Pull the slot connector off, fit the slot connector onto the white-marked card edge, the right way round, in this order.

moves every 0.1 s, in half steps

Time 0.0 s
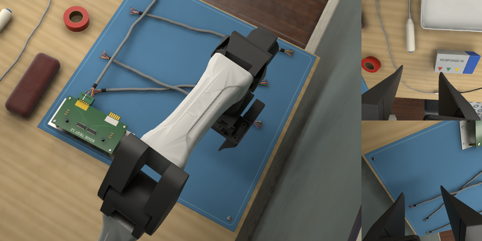C569 R523722322498600501420498560075 L406724409502600499419502559075

R500500500500500500494
R487498510504502498500
R467498525508504494494
R443498539513504490500
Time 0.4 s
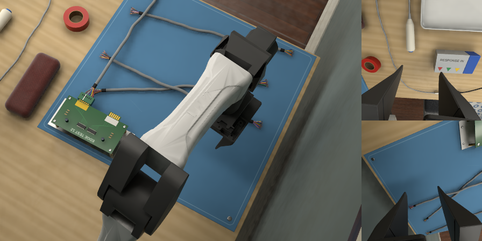C569 R522723323498600501420498561064 L406724409502600499419502559075

R414498553514502486494
R396492563516500482500
R390490569518500482495
R389494568519500483500
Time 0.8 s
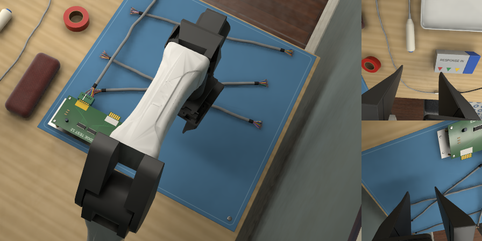C569 R505724330502600504417499556053 L406724409502600499419502559075

R391500565520502485500
R392514562516502487500
R392532564511502489500
R391536571512500488500
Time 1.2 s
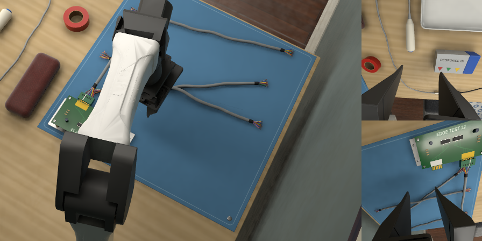C569 R487725339505599510414499552053 L406724409502600499419502559075

R390534580515500489500
R391540582515500489500
R396544578516498491500
R413536571516498491500
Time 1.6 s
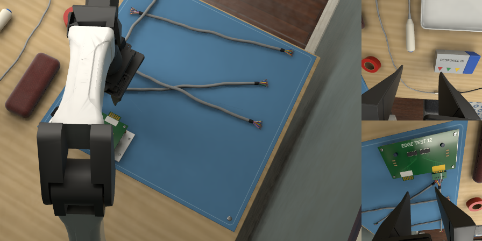C569 R470731346507599513412501547053 L406724409502600499419502559075

R433526558515498494500
R459518547
hold
R493508531507504497500
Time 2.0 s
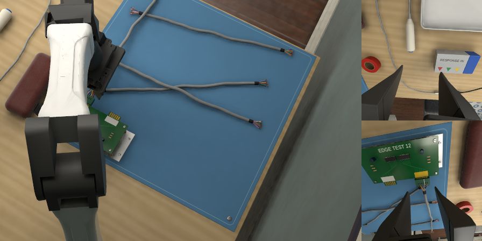C569 R463733349508598516411500545053 L406724409502600499419502559075

hold
hold
R497506519508504499500
R494508511512508502500
R485518506513508505500
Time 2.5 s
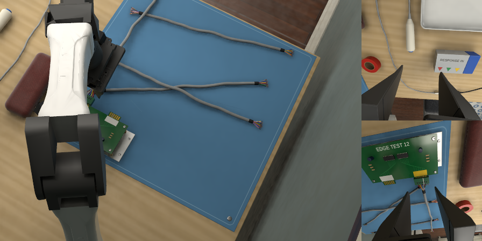C569 R463733350508598517411499545053 L406724409502600499419502559075

R477528497510508509500
R475540491506508510500
R476550495502506510500
R478550498501504508500
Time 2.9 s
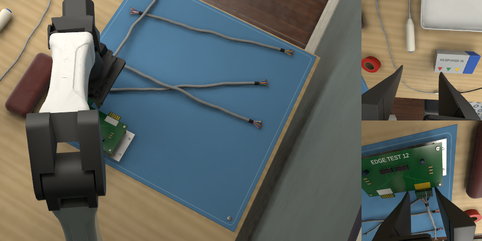C569 R462741347507599514412500548053 L406724409502600499419502559075

R483540501500504506500
R484534498
R486526497498502505500
hold
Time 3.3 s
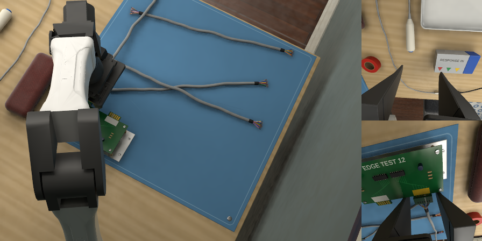C569 R462744347506599515413498549053 L406724409502600499419502559075

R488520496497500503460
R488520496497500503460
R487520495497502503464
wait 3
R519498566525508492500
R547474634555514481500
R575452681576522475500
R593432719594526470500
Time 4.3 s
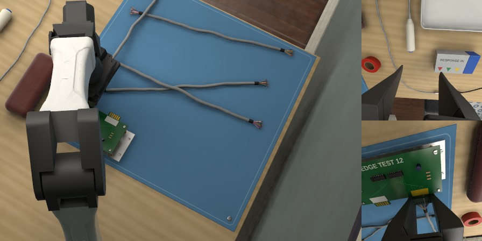C569 R462744348506598516413498550031 L406724409502600499419502559075

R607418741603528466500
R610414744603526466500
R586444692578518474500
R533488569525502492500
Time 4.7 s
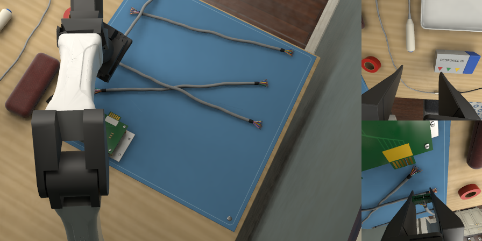C569 R472738369518588543417489555032 L406724409502600499419502559075

R488534472483490501500
R476550443468488502500
hold
R483544455
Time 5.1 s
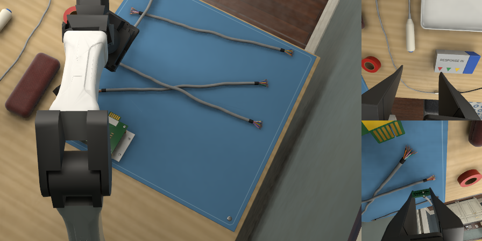C569 R472737369518588544417490554032 L406724409502600499419502559075

hold
hold
hold
hold
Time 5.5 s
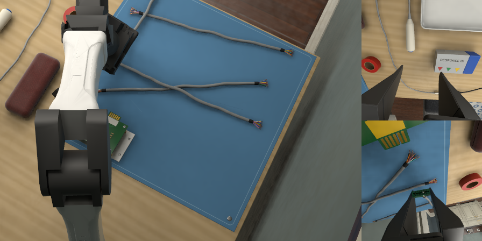C569 R472738368518589542417491554032 L406724409502600499419502559075

hold
hold
hold
R504518442477488507500
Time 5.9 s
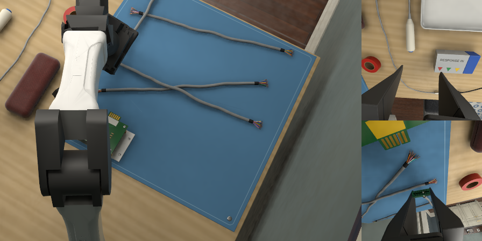C569 R472738368518589542417491554032 L406724409502600499419502559075

R522506413469484513500
R539504386459482517500
R552506375453482517500
R556520384453484517500
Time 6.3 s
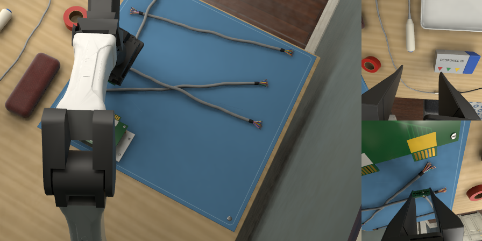C569 R477741360512594531415494552032 L406724409502600499419502559075

R547540400456486514500
R531554424466488512500
R519560442473492507500
R513562447
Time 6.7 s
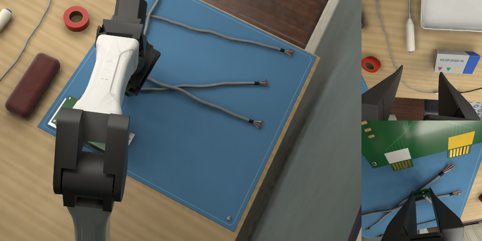C569 R483742354507597525413494549032 L406724409502600499419502559075

R510562450476498504515
R509558449
hold
hold
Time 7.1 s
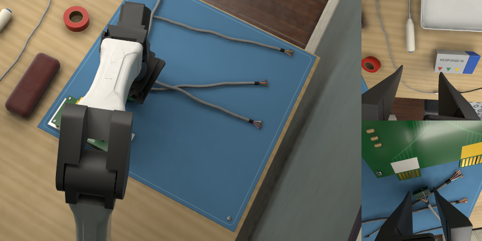C569 R483747351505598520413495549047 L406724409502600499419502559075

hold
hold
hold
hold
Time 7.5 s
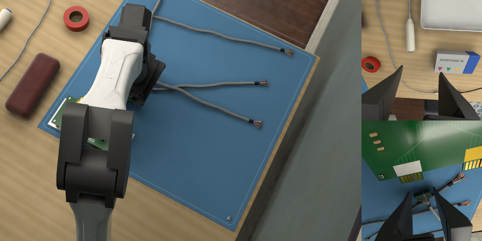C569 R483748351505598519413495549047 L406724409502600499419502559075

hold
hold
hold
hold
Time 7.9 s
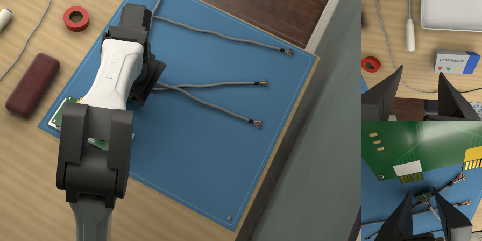C569 R483748351505598519413495549047 L406724409502600499419502559075

R495512487489478500500
R487506499489460500500
R484504504489454500500
R486502512492458501460
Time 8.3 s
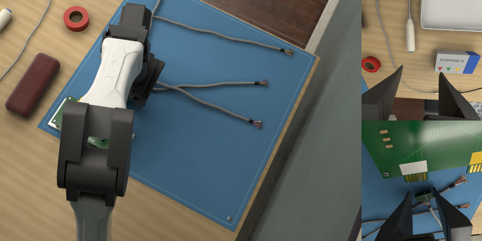C569 R483748351505598518409497541047 L406724409502600499419502559075

R485502511494468502460
R486504502494478502460
R490506498493484503490
R490508498494490502490
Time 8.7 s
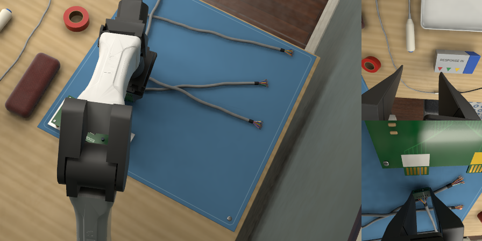C569 R483747353504598518405498532032 L406724409502600499419502559075

R490508498494492502490
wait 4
R493478499499496503500
R496452500503498501500
R496436502
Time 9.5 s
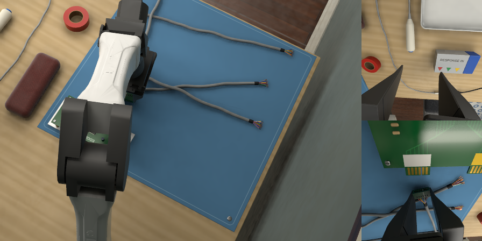C569 R483747352503598517405498531032 L406724409502600499419502559075

R497426503504500500500
R498426505506500500500
R498432505508500499500
hold
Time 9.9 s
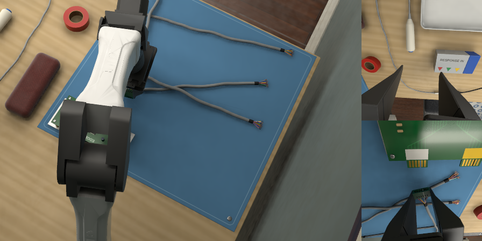C569 R483742353504598517405498531032 L406724409502600499419502559075

hold
hold
hold
R498462505
R498464505508502499500
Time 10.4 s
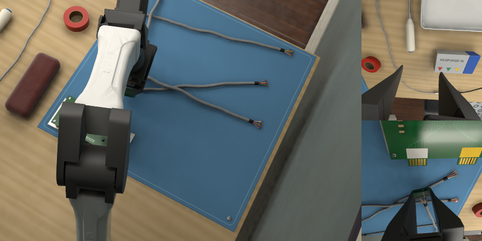C569 R483740353504598518405498531032 L406724409502600499419502559075

R500472504514512496500
R499480503518526492500
R498484490522536491500
R497490477521542489500
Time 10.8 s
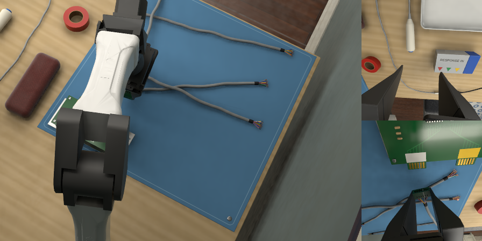C569 R483740350507598520408498539032 L406724409502600499419502559075

R494490474520538490500
R489486474518532492500
R480484472511522500500
R471484467501514508500
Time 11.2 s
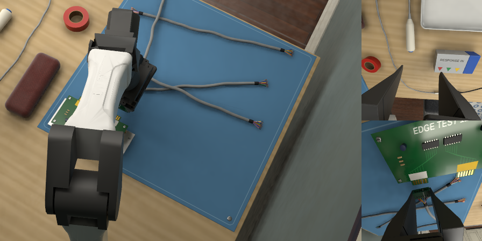C569 R481740344511597521413499550032 L406724409502600499419502559075

R471486473498508510500
R474490478498504510500
R477492477
hold
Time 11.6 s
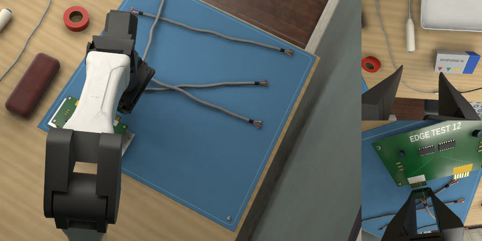C569 R480740343509597521414497552032 L406724409502600499419502559075

hold
R484486483498502505500
hold
hold
hold
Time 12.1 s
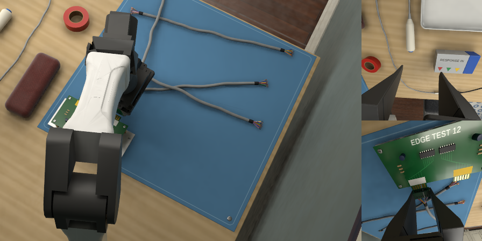C569 R479741343509598520415497552032 L406724409502600499419502559075

R486486486
hold
R486490486498500505500
R485492485494500507500
R486494482
R487494479492500508500
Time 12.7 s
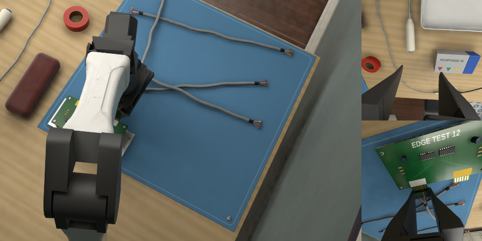C569 R479741342508598519414497552032 L406724409502600499419502559075

R487494473489500509500
R486492467487500510500
R487484469489500509500
R488476470493498509500
R487472473495498509500
R486470476497498508500
R486468476
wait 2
R471480415468498516500
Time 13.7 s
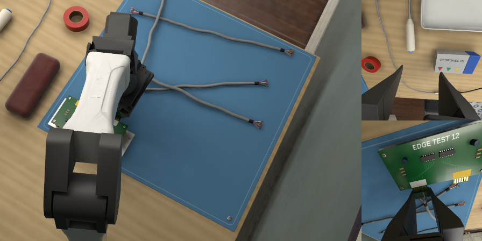C569 R479741341507598517415497552032 L406724409502600499419502559075

R453486351436496524500
R434472278405494533500
R415452213379494542500
R403436179361498545500
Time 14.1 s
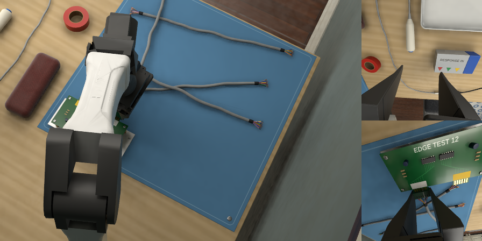C569 R478741339506599515414498551032 L406724409502600499419502559075

R396420156349500548500
R397418159348502546500
R396414162
R396414162
R500500500500500500500 L500500500
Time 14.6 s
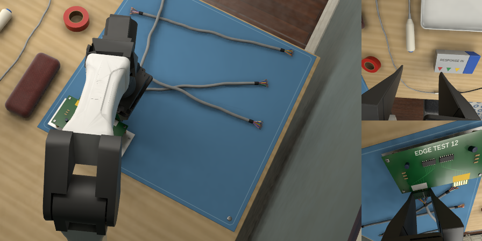C569 R477741337505599513414498551032 L406724409502600499419502559075

hold
hold
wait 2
R496504484492498501515
R495504483492498501500
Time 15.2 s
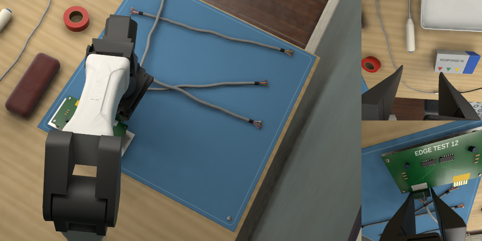C569 R478741339506598516414497551046 L406724409502600499419502559075

R495500483492498501514
R501476482492500501500
R510444476490502502515
R515424474484502502500
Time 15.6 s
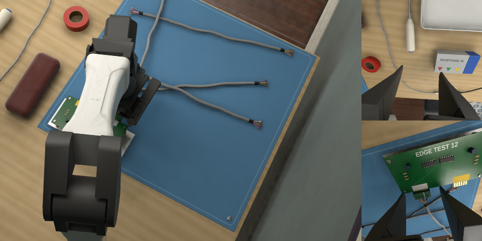C569 R478740338506599515414497552075 L406724409502600499419502559075

R517414478477498503500
R517406489
R516408496483496501500
R510428498486496502500
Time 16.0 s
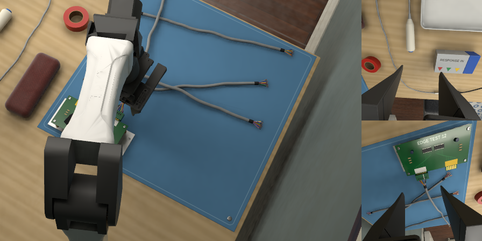C569 R480726341506599514415498552075 L406724409502600499419502559075

R509448501489496500500
R508468499492498501500
hold
hold
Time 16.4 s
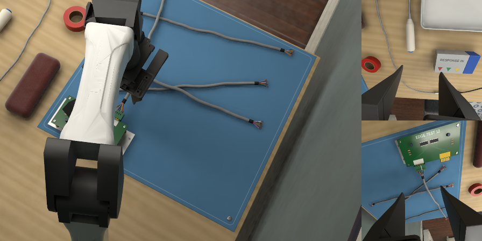C569 R481718342506599514415498552075 L406724409502600499419502559075

hold
hold
hold
hold
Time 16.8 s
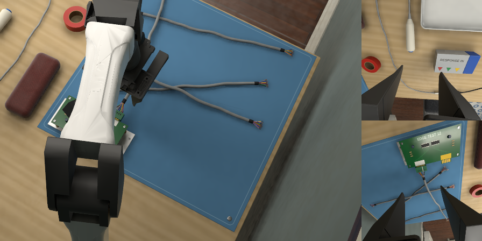C569 R481718342506599512415499552075 L406724409502600499419502559075

hold
hold
hold
hold
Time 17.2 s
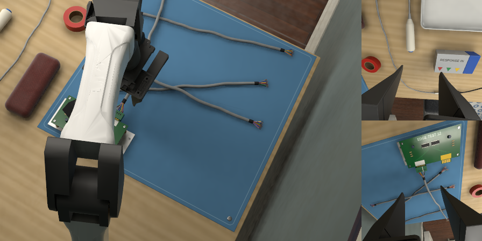C569 R481718341506599512415499552075 L406724409502600499419502559075

hold
hold
hold
hold
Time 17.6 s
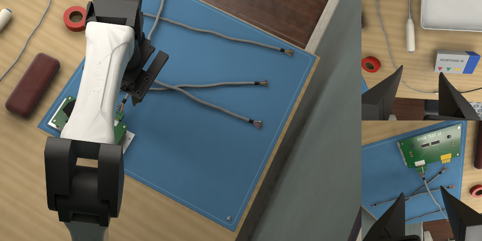C569 R481718341506599512415499552075 L406724409502600499419502559075

done
